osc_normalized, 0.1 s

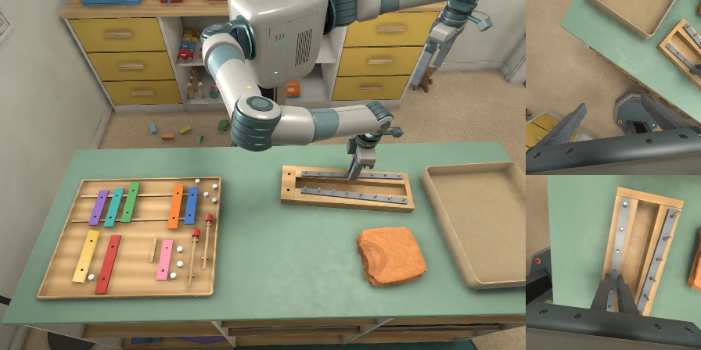R 546 -12 827, -1 0 -100, 85 -53 -1, 17. L 431 334 1026, 1 0 -100, 24 -97 0, 128. Base. Camera 911 -546 1658, -50 27 -82, 49 87 -1

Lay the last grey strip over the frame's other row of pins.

[0.000, 0.001, -0.002, 0.000, 0.000, 0.000, 0.58, 0.000, 0.000, 0.000, 0.000, 0.000, 0.000, -1.00, 0.000, 0.000, 0.000]
